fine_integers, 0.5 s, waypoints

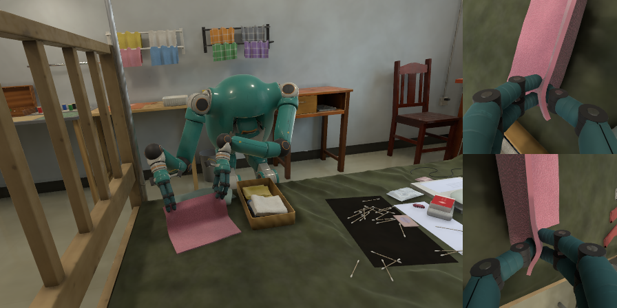R 547 -428 106, 60 17 -78, 77 13 62, 0, tips 0 -9 147, 12 5 147, -12 5 147. L 509 -235 105, 57 -27 -78, -80 -40 -45, 0, tips 0 7 147, 12 -6 147, -12 -7 147. Base. Camera 1448 -365 597, -93 19 -32, 22 97 -6
54671,-42776,10622,16856,20504,7659,0,0,-862,14700,1151,536,14701,-1152,478,14749,50949,-23493,10471,-23354,16441,-9986,0,0,730,14681,1152,-566,14670,-1151,-665,14713,0,0,0

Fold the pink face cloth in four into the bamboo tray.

53660,-43074,9470,16939,20534,7422,12,0,444,14120,1152,-334,14317,-1151,-431,14370,49989,-23598,9291,-23267,16557,-9886,0,0,-534,14105,1152,265,14336,-1151,208,14317,0,-1,1
